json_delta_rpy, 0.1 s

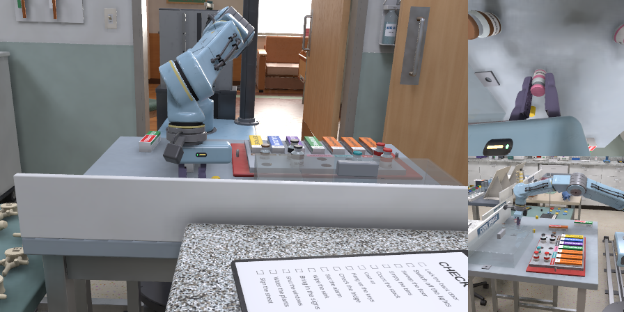R 754 61 889, 11 1 -99, 10 -99 0, 20. Base. Camera 1495 142 1189, -95 0 -30, -1 100 3

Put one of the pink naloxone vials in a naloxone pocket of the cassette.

{"arm": {"position": {"x": -1.5, "y": 1.7, "z": 12.2}, "grip": 0.25}}
